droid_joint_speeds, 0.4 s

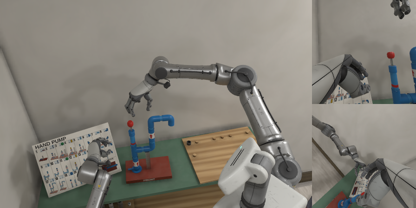R joints 116 49 -88 78 132 -59 -25, 703 -38 504, 6 0 -100, 28 96 2, 59, tips 12 13 134, 26 88 135, 7 89 135, -11 44 71. L joints 48 47 -43 96 48 -20 50, 794 121 303, 33 -69 -65, -81 15 -57, 22, tips 15 -32 134, 25 -70 136, 6 -69 135, -11 -44 71. Torso joints 720. Base. Camera -209 504 1300, 67 -46 -58, -60 -80 -6

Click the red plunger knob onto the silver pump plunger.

done
